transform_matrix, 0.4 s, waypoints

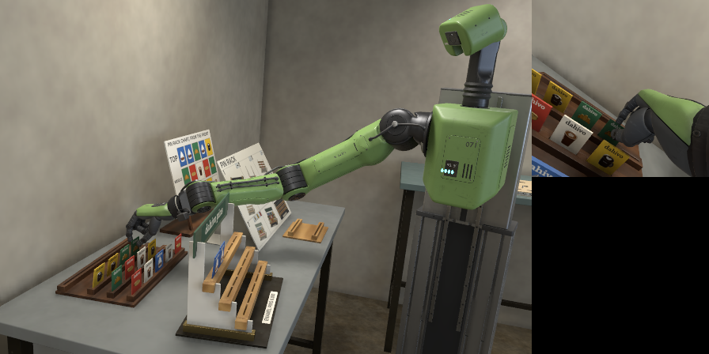R 492 -723 62, 14 -34 -93, 35 -86 37, 0, tips 20 41 124, 21 67 125, 5 34 76, -9 33 67. Base. Camera 1313 209 552, -82 -53 -23, -55 83 7
matrix: 0.928 0.347 0.137 0.492 0.373 -0.863 -0.341 -0.723 -0.001 0.368 -0.930 0.062; gripper: 0.000; thumb: 0.020 0.041 0.124; index: 0.021 0.067 0.125; middle: 0.005 0.034 0.076; ring: -0.009 0.033 0.067
base: 0.000 0.000 0.000

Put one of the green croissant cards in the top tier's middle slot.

matrix: 0.927 0.348 0.137 0.491 0.374 -0.863 -0.340 -0.722 0.000 0.367 -0.930 0.060; thumb: 0.021 0.041 0.124; middle: 0.005 0.034 0.077; ring: -0.010 0.032 0.068
